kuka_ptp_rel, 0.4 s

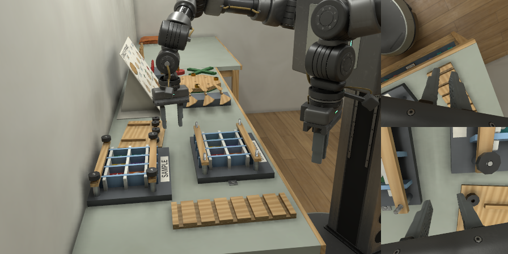R joints 103 18 -121 83 -64 16 -105, 590 -196 847, 0 0 -100, 99 -17 0, 42. L joints 119 45 -120 125 -71 11 106, 440 310 922, 0 0 -100, 86 50 0, 17. Torso joints 664. Base. Camera 982 857 1304, -37 -85 -39, -91 41 -4

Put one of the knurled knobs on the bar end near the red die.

R: PTP_REL {A1 -1.56, A2 -1.30, A3 -4.49, A4 -12.56, A5 1.54, A6 5.32, A7 -12.08}
L: PTP_REL {A1 0.01, A2 0.06, A3 -0.01, A4 0.04, A5 0.01, A6 -0.03, A7 -0.02}
